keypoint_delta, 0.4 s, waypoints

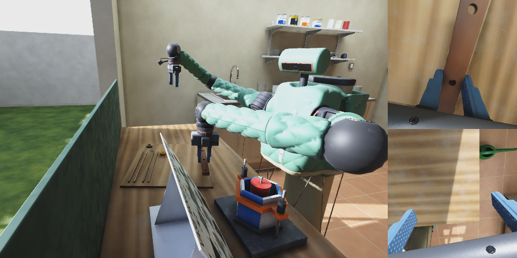R -126 170 1403, 0 100 0, -38 0 92, 110. L 56 414 819, 0 100 0, 100 0 4, 27. Camera 1344, 1 32 95, 100 -3 0

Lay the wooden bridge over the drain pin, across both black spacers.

R501499500500501500500501500 L543386412472499501527499499
